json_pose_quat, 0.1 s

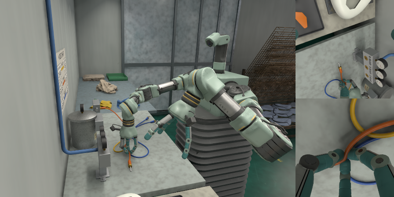R 545 47 33, 0 0 -100, -89 -45 0, 6, tips 0 -9 147, 10 6 147, -9 6 147. L 489 397 271, 50 -4 -87, 82 34 46, 142, tips 0 82 147, 71 -41 147, -71 -41 147. Base. Camera 728 982 608, -28 -92 -29, -96 28 3
{"right": {"position": [0.545, 0.047, 0.033], "rotation": [0.000, 0.851, -0.525, -0.001], "gripper": 0.006, "thumb": [0.000, -0.009, 0.147], "index": [0.010, 0.006, 0.147], "middle": [-0.009, 0.006, 0.147]}, "left": {"position": [0.489, 0.397, 0.271], "rotation": [0.222, 0.559, 0.787, 0.133], "gripper": 0.142, "thumb": [0.000, 0.082, 0.147], "index": [0.071, -0.041, 0.147], "middle": [-0.071, -0.041, 0.147]}, "base": [0.000, 0.000, 0.000]}

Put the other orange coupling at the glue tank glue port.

{"right": {"position": [0.540, 0.050, 0.023], "rotation": [0.001, 0.874, -0.486, -0.001], "thumb": [0.000, 0.007, 0.138], "index": [-0.011, -0.006, 0.133], "middle": [0.012, -0.007, 0.133]}}
